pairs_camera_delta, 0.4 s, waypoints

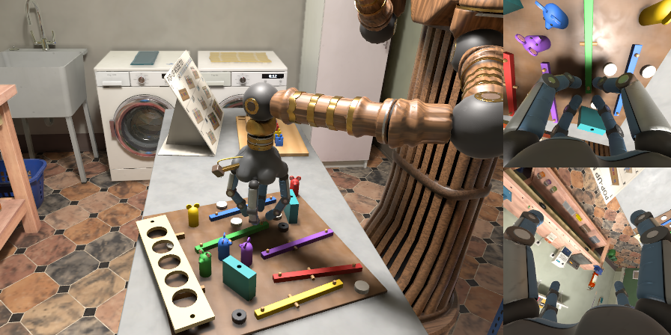R -200 -597 1123, -57 79 22, 26 43 -87, 195, tips 0 -110 179, 109 0 179, 0 109 179, -109 0 179. L 15 109 967, -2 89 46, -98 -12 19, 37, tips 0 28 179, 28 0 178, 0 -28 178, -28 0 178. Base. Camera 611, 3 -89 -46

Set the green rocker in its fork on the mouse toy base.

R: position x=+0 y=+0 z=+0 middle middle_x=+0 middle_y=+0 middle_z=+0 ring ring_x=+0 ring_y=+0 ring_z=+0 | L: position x=-1 y=+18 z=+13 rotation rx=+0.3 ry=-0.6 rz=+0.1 grip=+1 thumb thumb_x=+0 thumb_y=+0 thumb_z=+0 index index_x=+0 index_y=+0 index_z=+0 middle middle_x=+0 middle_y=+0 middle_z=+0 ring ring_x=+0 ring_y=+0 ring_z=+0 | base forward=+0 left=+0 turn_left=+0.0
